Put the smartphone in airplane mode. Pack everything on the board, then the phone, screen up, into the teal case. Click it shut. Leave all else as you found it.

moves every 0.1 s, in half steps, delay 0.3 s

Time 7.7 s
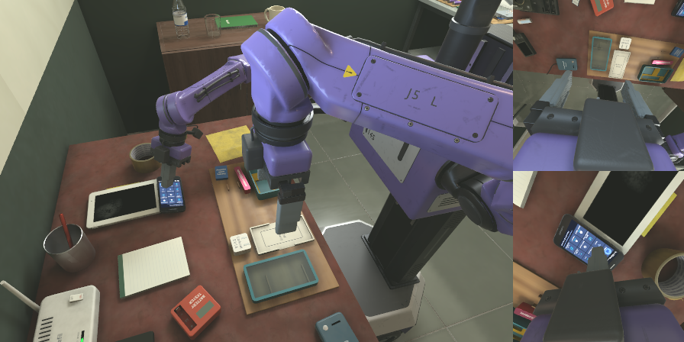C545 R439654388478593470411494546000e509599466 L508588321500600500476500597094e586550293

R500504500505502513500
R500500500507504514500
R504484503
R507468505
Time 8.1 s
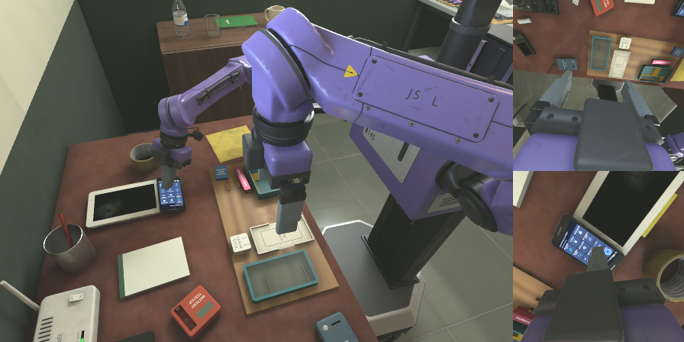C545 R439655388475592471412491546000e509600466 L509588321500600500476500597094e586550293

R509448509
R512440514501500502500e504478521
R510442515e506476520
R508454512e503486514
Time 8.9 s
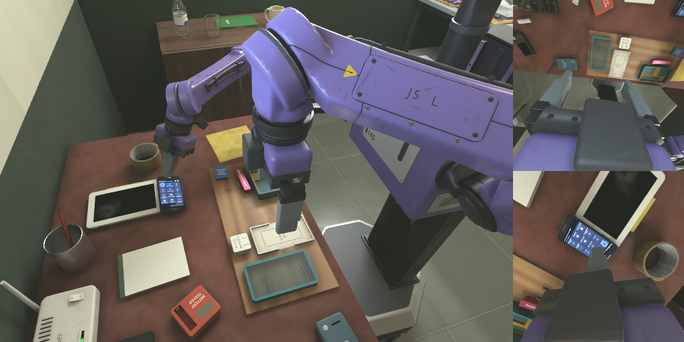C545 R441645390469591474413484547000e510595470 L509588321500600500476500597094e586550293

hold
R517488507501514493540
R537478515503530485540
R558466526504550478540
R573464533508562471539
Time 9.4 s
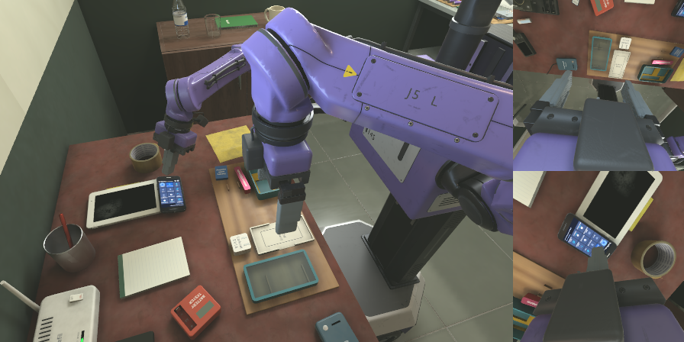C545 R441643391469592474413484547000e510594471 L509588321500600500476500597094e586550293

R585468540509570469500e514450515
R593480542508572467500e515454517
R596504543508572467500e515464521
R595524541508570467500e514470518
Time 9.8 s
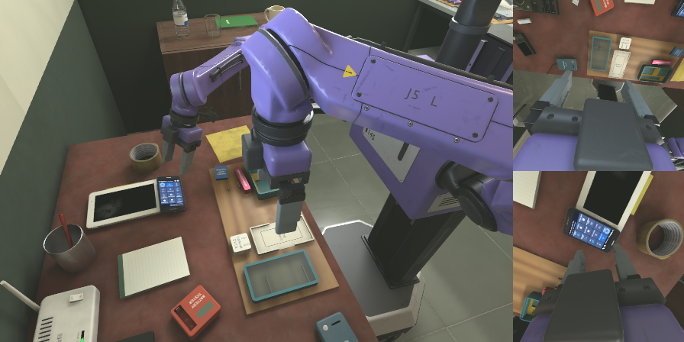C545 R448639393473594481423491563067e512588472 L509588321500600500476500597094e586550293

R589544538509568469500e510482515
R581552535509564469500e506490512
R565550527507552474500e503498510
R550540519505540479500
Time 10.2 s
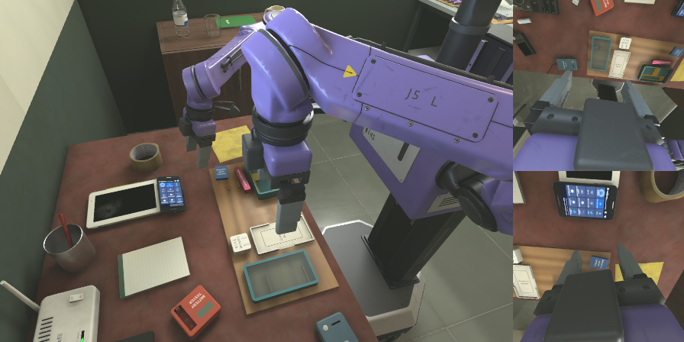C545 R462638399485599493451499587066e514582475 L509588321500600500476500597094e586550293

R531524513
hold
hold
R503502501502502499500
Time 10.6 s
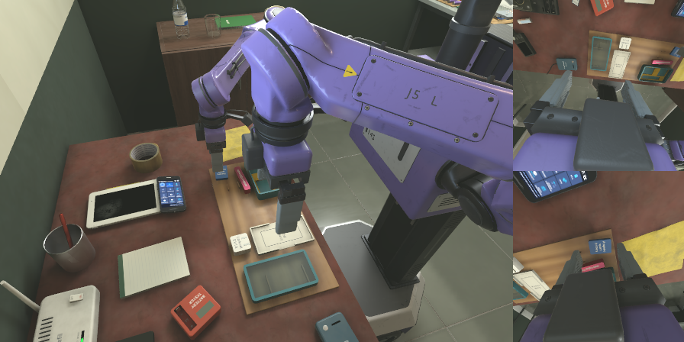C545 R473646404497600499479500598066e515581477 L508588321500600500476500597094e586550293

hold
hold
hold
R499518498
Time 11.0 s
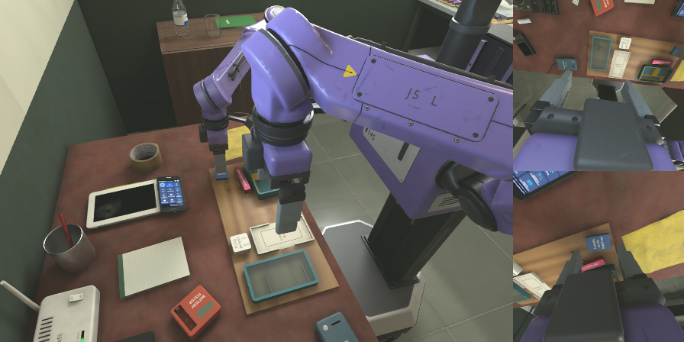C545 R475647405500600500484500599066e515581478 L509588321500600500476500597094e586550293

R499536498
R499546498
R500546500
R500540500e495522503
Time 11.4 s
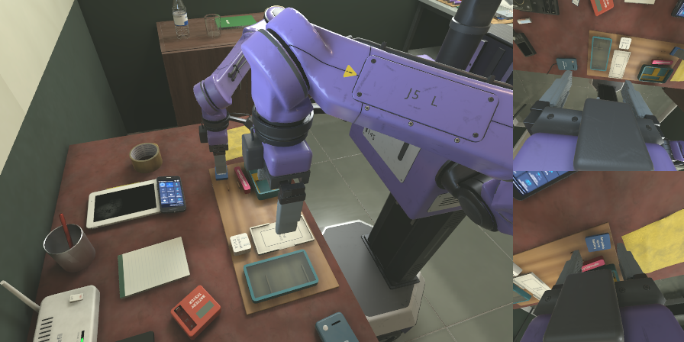C545 R476648404500600500484500599066e515581477 L509588321500600500476500597094e586550293

R500532500
R500522500
hold
hold
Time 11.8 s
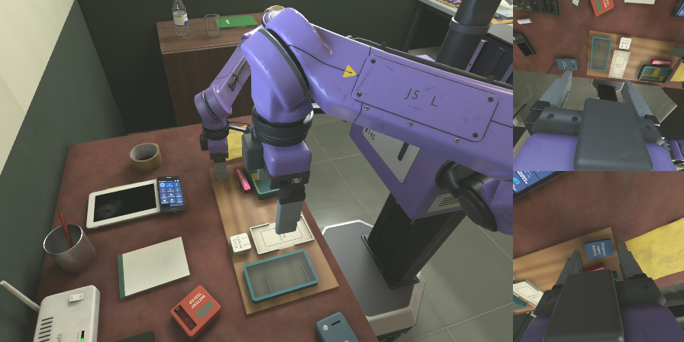C545 R475655404500600501484500599066e514583477 L508588321500600500476500597094e586550293

R500500500498500501474
hold
hold
R500500500
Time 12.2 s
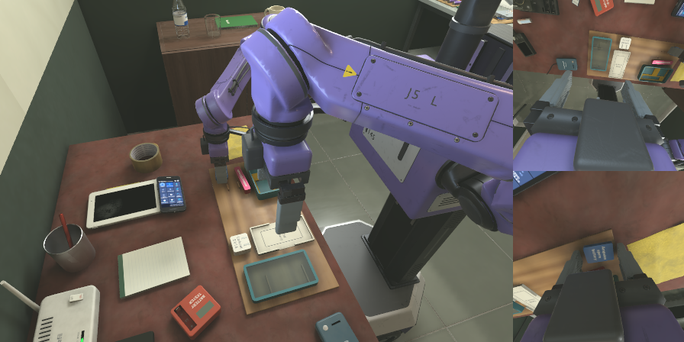C545 R475657404500600500484500599066e514585477 L508588321500600500476500597094e586550293

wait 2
R502484499
R504466500
R512442496
R522428491497498499500e513468507
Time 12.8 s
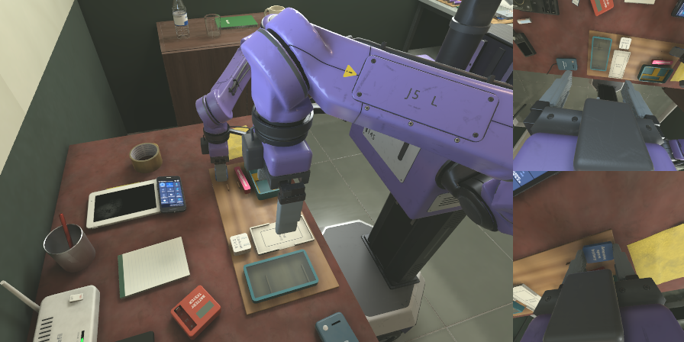C545 R475657404500600500484500599051e514585477 L509588321500600500476500597094e586550293

R552432478488490495500e515476521
R581446465477482494500e515492535
R600466458470476490500e515508546
R604484458469474491500
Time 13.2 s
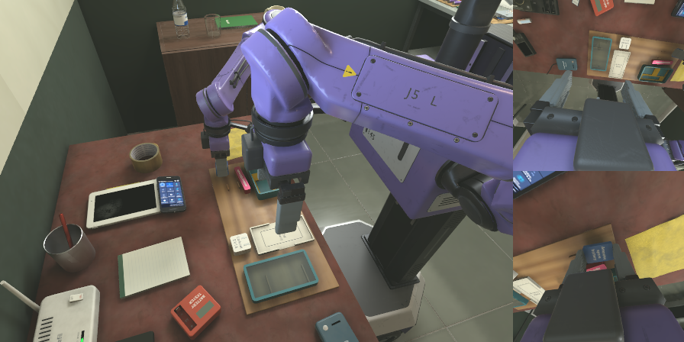C545 R477651404500600499484501599051e515582478 L508588321500600500476500597094e586550293

R590498465476480492500
R568506474
R541508484
R522504491
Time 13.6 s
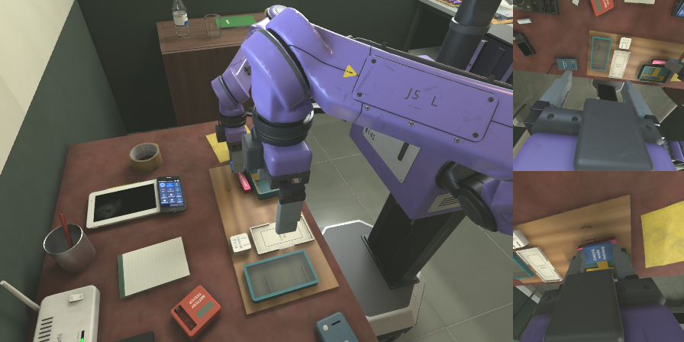C545 R489644398504599487474514596051e517581484 L509588321500600500476500597094e586550293

hold
hold
R500500500
hold
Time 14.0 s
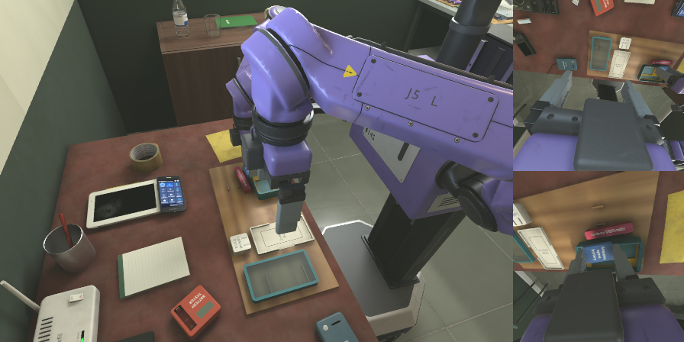C545 R498645395506598481470520593051e518582486 L509588321500600500476500597094e586550293

R502500499
R519506493
R538514487
R549524482499500503500
R549532482496500506500e496510497
R534538487495502512500
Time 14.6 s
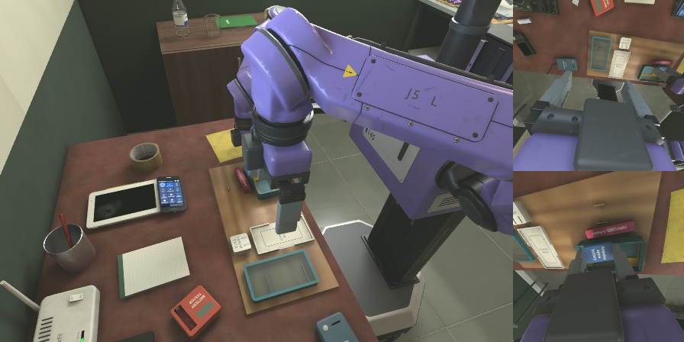C545 R499645394507598481470521593051e518582485 L508588321500600500476500597094e586550293

R519540493492502515500
R507534496494504514500
R504526498
R502516499
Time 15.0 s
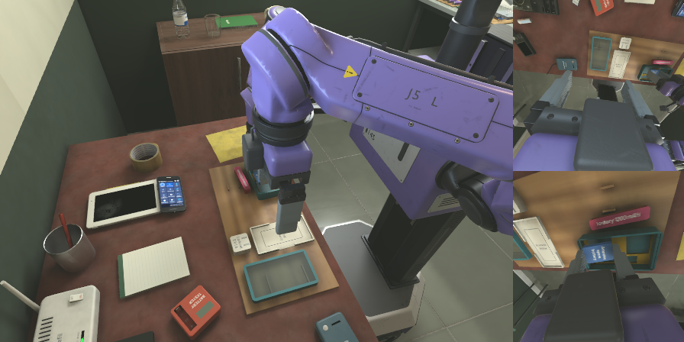C545 R506649392504598480469520593051e517583485 L509588321500600500476500597094e586550293

R501508502
R502502504
hold
R502500504502498495500
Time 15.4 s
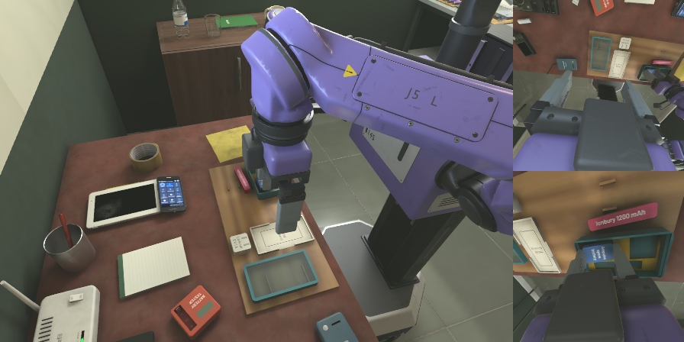C545 R507654391498597477470521593051e517584485 L509588321500600500476500597094e586550293

R501500502505496488500
R500502500505496484500
R499502498507496483500
hold
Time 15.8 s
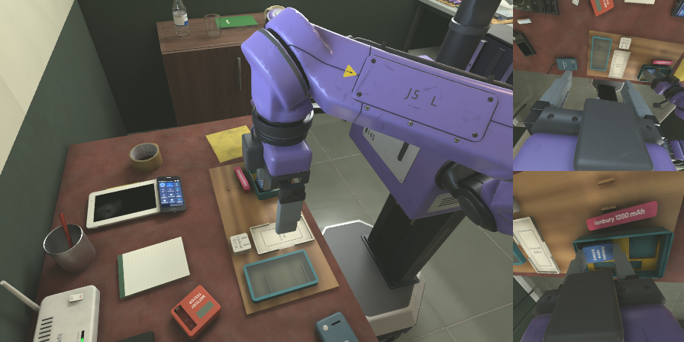C545 R507654392498597477470521593051e517584486 L509588321500600500476500597094e586550293

hold
hold
hold
hold
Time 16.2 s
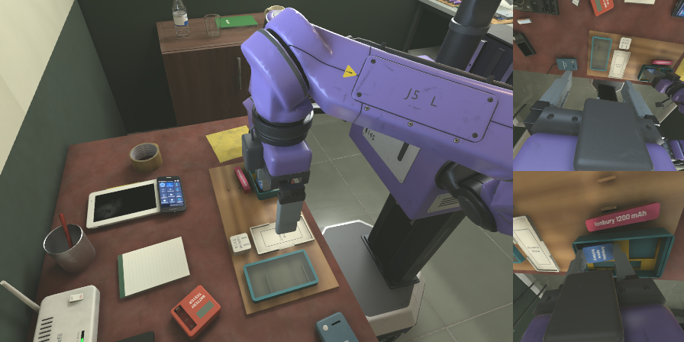C545 R507655392506598480469521593051e516584484 L508588321500600500476500597094e586550293

R500500500499500498510
R500500500499500498509
hold
R500500500500500500500
R500490500
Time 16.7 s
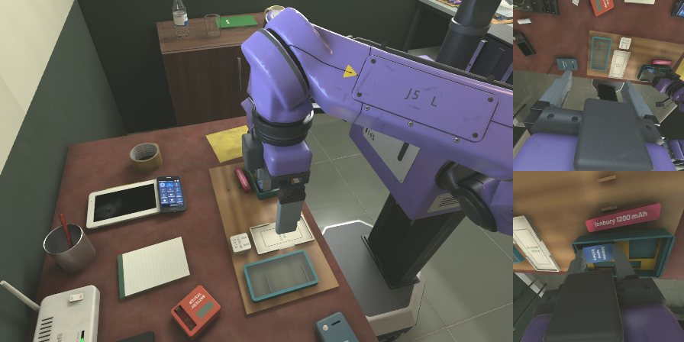C545 R507655391507598481469520593059e516584483 L508588321500600500476500597094e586550293

R499472503e504492503
R497452504500496500472e506488508
R491438505501488502500
R485442505502470504500
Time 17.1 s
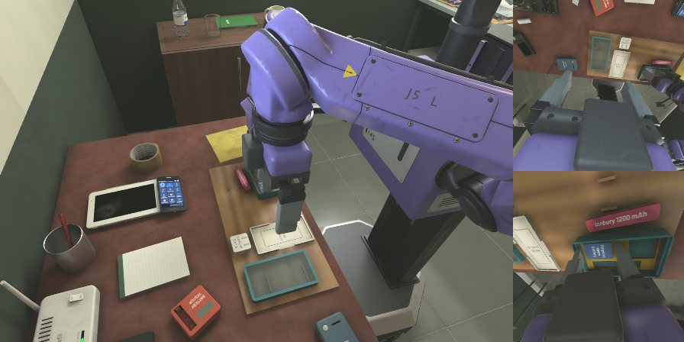C545 R507654392508598481469521593060e516584483 L508588321500600500476500597094e586550293

R482460505504446507500
R479480506503426510500e491512487
R477492507504414512500e487520484
R473500509505408513500e487522484
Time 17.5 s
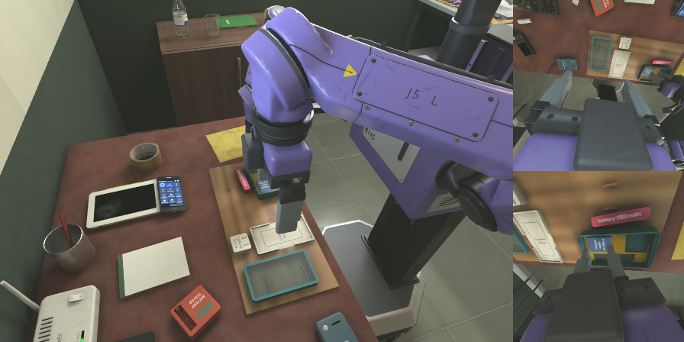C545 R505646392508598482462520590032e517582484 L509588321500600500476500597094e586550293

R471502510505406513500e487524484
R471504510506406512500e488520481
R469504509505406513500e488522481
R469504509505406513500e489524483
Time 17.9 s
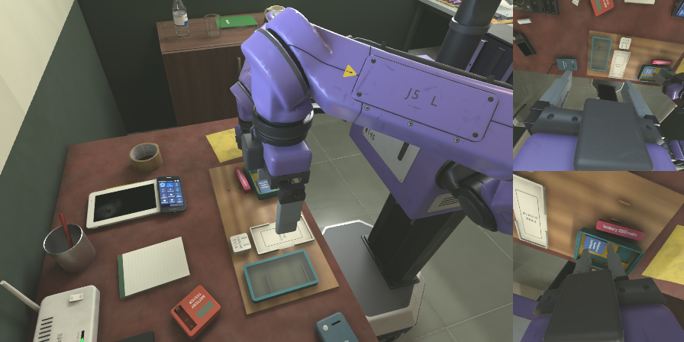C545 R502644394509599488425515565032e516584482 L508588321500600500476500597094e586550293

R466504508505406513500e490524485
R468504507505406513500e491524487
R468504507505410513500e492524488
R472504507504422512500e494522492
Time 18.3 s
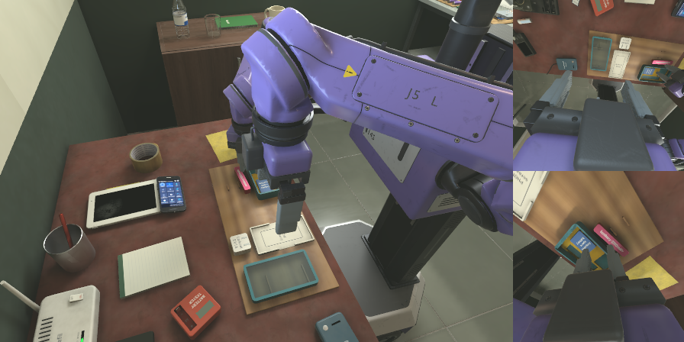C545 R497645395507600494402508520032e514587480 L509588321500600500476500597094e586550293

R479504506505440509500e495518496
R487502505503460505500
hold
hold
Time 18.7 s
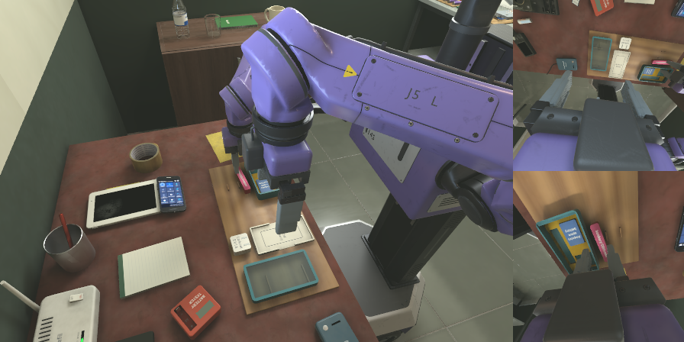C545 R492645396502600499403501474032e513591478 L509588321500600500476500597094e586550293

hold
hold
hold
R500514500500498500490
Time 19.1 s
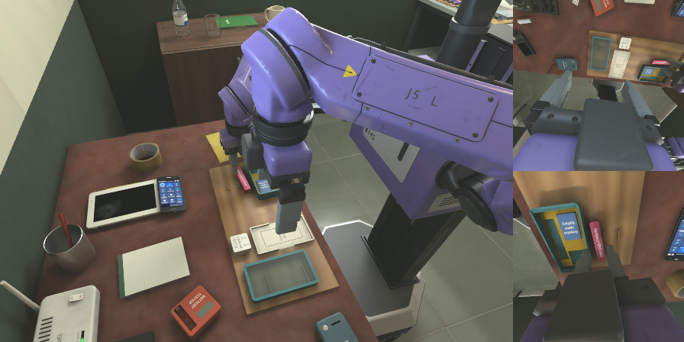C545 R491645397500600500407500462032e512593478 L509588321500600500476500597094e586550293

R500528500
R500540500
R500544500
R500542500
R502538499
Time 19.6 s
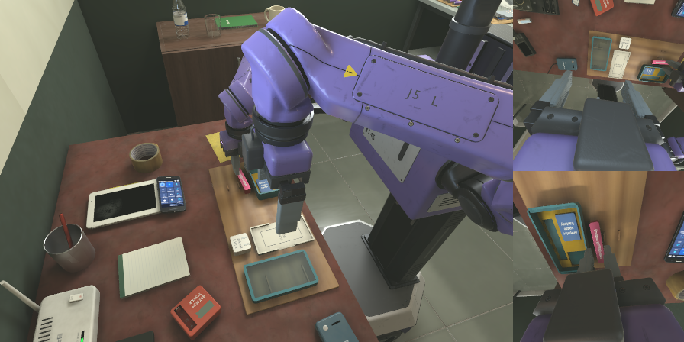C545 R491648397500600500408500461022e512593478 L509588321500600500476500597094e586550293

R500526500
hold
hold
R500502500500500500486
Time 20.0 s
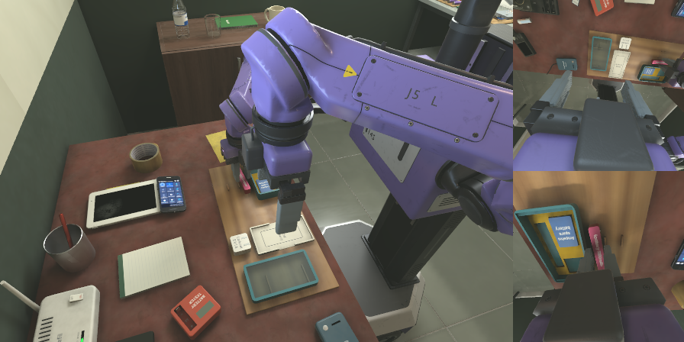C545 R491654396501600500408501461022e512596478 L509588321500600500476500597094e586550293

hold
hold
hold
hold
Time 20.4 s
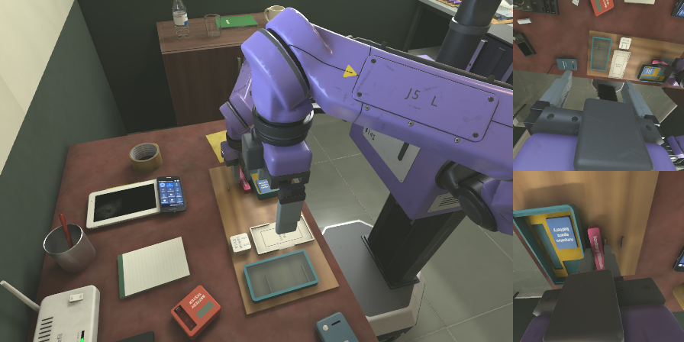C545 R491655396500600500408500461017e512597478 L509588321500600500476500597094e586550293

hold
R503482501e501496502
R507464501501502497500e502488504
R525444505504504491500
R550438510508506480500
R583450518517510458500
R607468522522512442500e501466484
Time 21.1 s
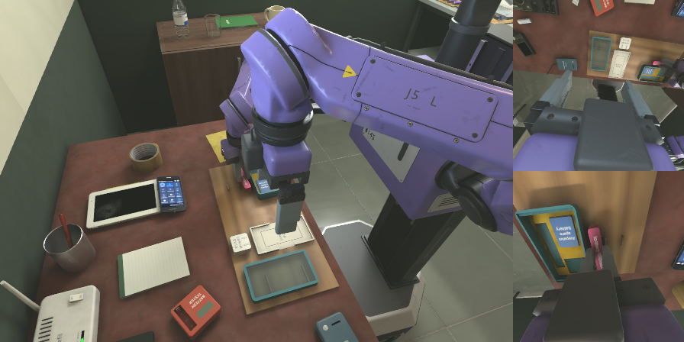C545 R491652396501600500408501462017e512597478 L508588321500600500476500597094e586550293

R605486521520512447500e500480487
R584500515513508464500
R553502511
R529504508
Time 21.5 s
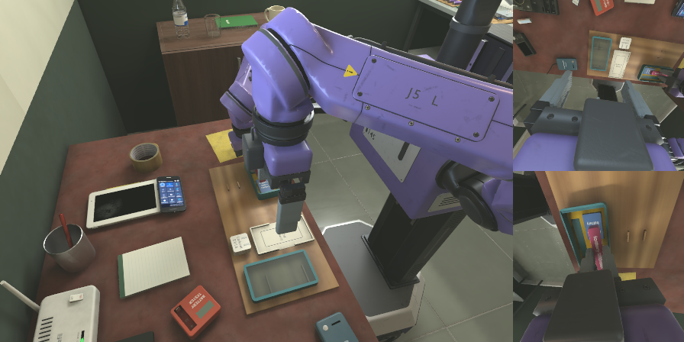C545 R504645399521597507408522467017e513590477 L509588321500600500476500597094e586550293

hold
hold
R502500499502500499500
hold
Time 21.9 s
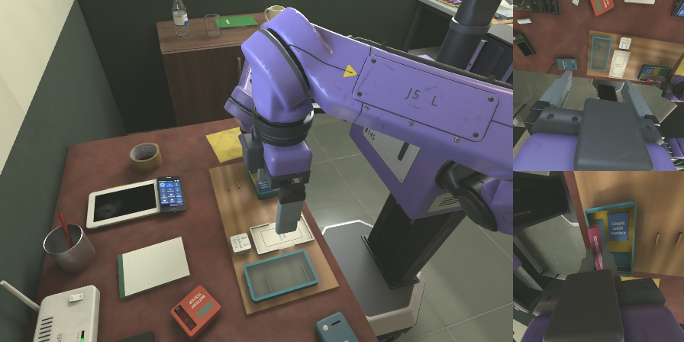C545 R512646401532594510411533470017e513590477 L509588321500600500476500597094e586550293

hold
R500512500497500499500
R502526499496500497500
R502536499494502496500
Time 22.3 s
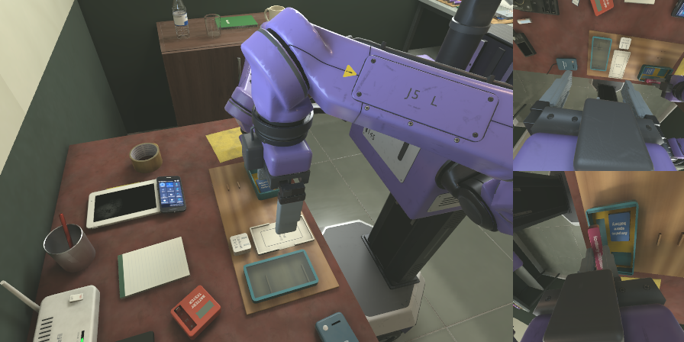C545 R512646401532594511411534471017e513589477 L508588321500600500476500597094e586550293

R502536499
R502530499
R502522499
R500514500
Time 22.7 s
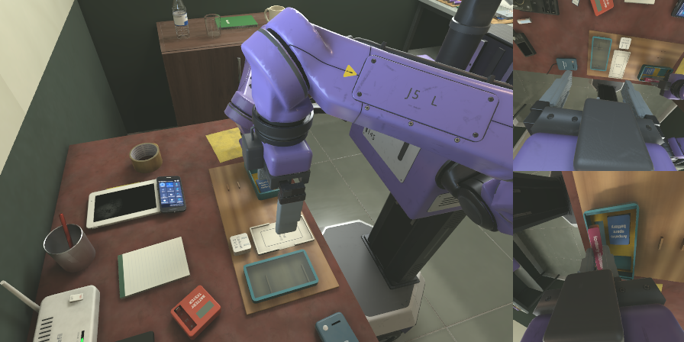C545 R513649400534594509411535470017e512591477 L508588321500600500476500597094e586550293

hold
R496502502
R496500502
hold
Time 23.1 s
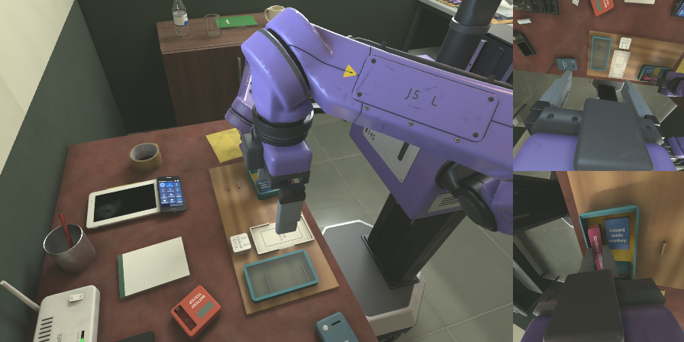C545 R513653400534594508411535470017e512594478 L509588321500600500476500597094e586550293

R498502501503498501500
R500502500505498502500
R502502499e497500490
R502502499505498502500e497502490
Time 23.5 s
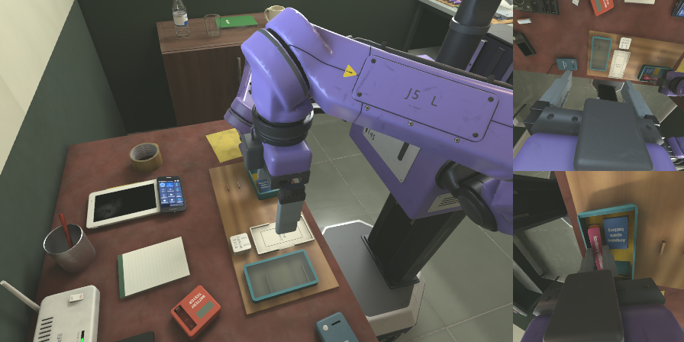C545 R512653401534594508411535470017e512594478 L509588321500600500476500597094e586550293

R502500499503498501500
hold
hold
R500500500
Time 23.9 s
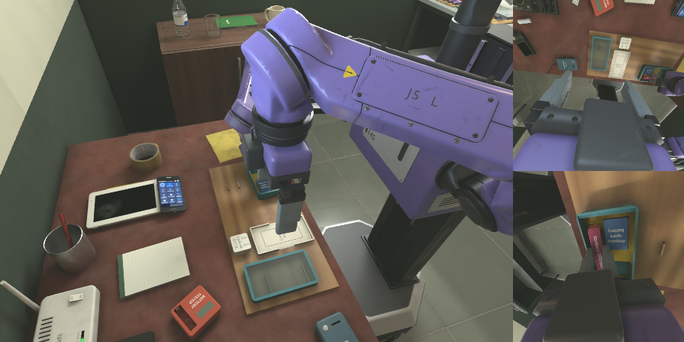C545 R512653400533594511411535470017e512594477 L509588321500600500476500597094e586550293

hold
R500500500500500500510
R500500500500500500509
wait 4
R500496500 L503500496
R497482499 L514500484
